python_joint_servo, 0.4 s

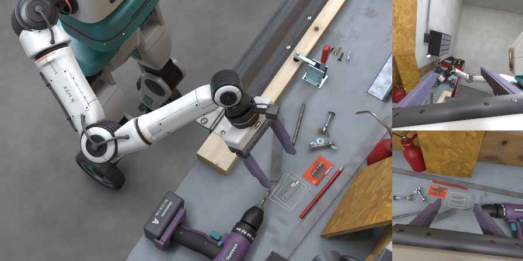R joints 61 25 -49 92 -145 93 46, 642 -165 100, 57 -2 -82, -4 -100 0, 90. L joints 56 52 7 97 -49 88 -2, 402 242 472, 18 -98 -7, -91 -19 37, 128. Torso joints 390. Camera 811 -697 1450, -25 34 -91, 83 56 -2
right.servo_j([1.070, 0.442, -0.847, 1.611, -2.529, 1.626, 0.805])
right.gripper.move(0.090)
left.servo_j([0.971, 0.900, 0.120, 1.694, -0.858, 1.539, -0.042])
left.gripper.move(0.128)
torso.move(0.390)

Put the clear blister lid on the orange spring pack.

right.servo_j([1.072, 0.434, -0.868, 1.584, -2.543, 1.601, 0.810])
left.servo_j([0.972, 0.899, 0.119, 1.691, -0.858, 1.540, -0.044])
